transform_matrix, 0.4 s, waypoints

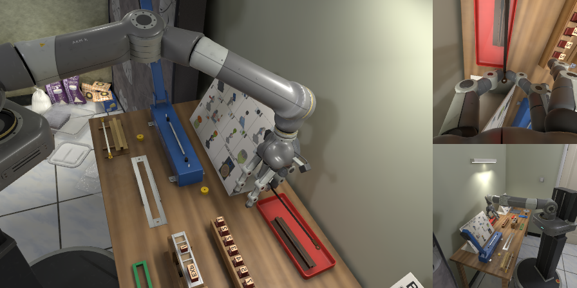R 449 -563 134, -7 0 -100, -85 52 6, 2, tips 0 -14 174, 30 94 176, 0 11 177, -30 95 176. Base. Camera -217 -700 868, 67 32 -67, 48 -88 6
matrix: -0.515 -0.854 -0.070 0.449 -0.857 0.516 0.004 -0.563 0.033 0.062 -0.998 0.134; gripper: 0.002; thumb: 0.000 -0.014 0.174; index: 0.030 0.094 0.176; middle: 0.000 0.011 0.177; ring: -0.030 0.095 0.176
base: 0.000 0.000 0.000

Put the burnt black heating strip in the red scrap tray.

matrix: -0.508 -0.861 -0.029 0.479 -0.861 0.506 0.048 -0.592 -0.026 0.049 -0.998 0.089; gripper: 0.000; thumb: 0.000 0.012 0.160; middle: 0.000 -0.029 0.151
